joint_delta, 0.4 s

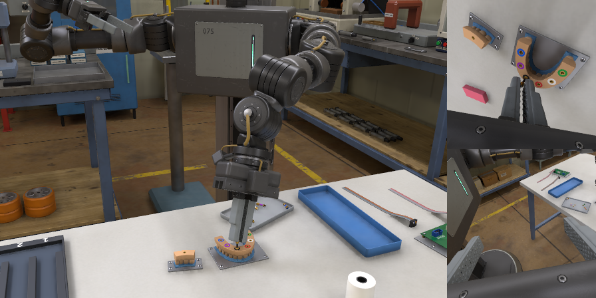R joints 76 64 -26 122 -65 51 -97, 378 -227 340, -8 90 -42, 99 13 10, 110. L joints 88 10 -76 30 -65 -19 -35, 810 212 52, 49 -3 -87, -58 73 -36, 6. Torso joints 607. Camera 1464 377 480, -89 -26 -37, -28 96 0

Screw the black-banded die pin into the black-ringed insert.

R500500499499499500499500 L535497333529531620060501
